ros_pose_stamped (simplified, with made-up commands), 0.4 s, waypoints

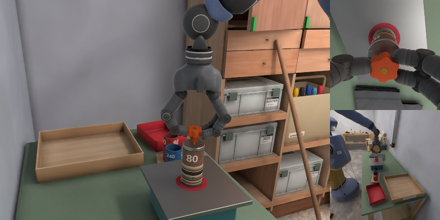R 699 0 1042, -1 0 -100, -99 -12 1, 25, tips 0 -27 158, 15 20 159, -15 23 160. Camera 727 656 1338, 7 -94 -34, -100 -8 2
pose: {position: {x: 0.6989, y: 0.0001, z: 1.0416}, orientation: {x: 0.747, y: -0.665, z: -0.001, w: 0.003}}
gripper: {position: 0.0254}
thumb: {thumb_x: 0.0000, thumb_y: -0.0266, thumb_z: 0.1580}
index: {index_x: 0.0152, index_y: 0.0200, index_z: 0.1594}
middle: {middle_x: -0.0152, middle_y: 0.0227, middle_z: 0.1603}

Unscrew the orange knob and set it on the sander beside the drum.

pose: {position: {x: 0.6984, y: 0.0008, z: 1.0424}, orientation: {x: 0.955, y: -0.297, z: 0.000, w: 0.002}}
gripper: {position: 0.0096}
thumb: {thumb_x: 0.0000, thumb_y: -0.0183, thumb_z: 0.1549}
index: {index_x: 0.0152, index_y: 0.0141, index_z: 0.1568}
middle: {middle_x: -0.0152, middle_y: 0.0138, middle_z: 0.1562}
